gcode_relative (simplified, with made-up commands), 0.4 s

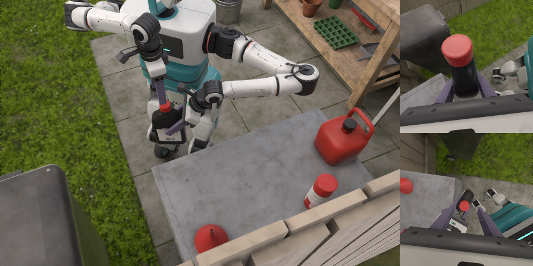R 357 112 296, 0 1 -100, -71 -70 -1, 70. L 351 131 107, 21 -58 -79, -94 -34 0, 55. Camera 948 532 1121, -50 -23 -83, -39 92 -2

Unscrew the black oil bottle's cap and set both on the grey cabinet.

T1 G91 G1 X0.1 Y1.4 Z-1.4 A-0.4 B0.5 C-1.2 S69.6
T2 G91 G1 X1.5 Y-8.2 Z-1.4 A-0.2 B0.3 C0.5 S44.8
